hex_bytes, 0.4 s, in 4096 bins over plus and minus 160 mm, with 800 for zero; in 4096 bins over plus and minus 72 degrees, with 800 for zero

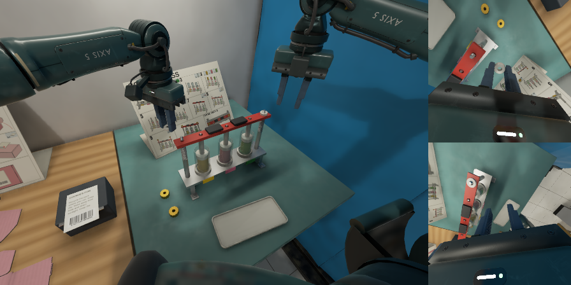R 191 216 406, 0 100 0, 90 0 -44, 33. L -128 282 395, -1 100 1, -85 -1 53, 22. Base. Head -19 41. Camera 512, 0 66 75, 100 0 0

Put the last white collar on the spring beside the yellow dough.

800800800800800800B258875676B07FC7FB7FFDBE800800800800800
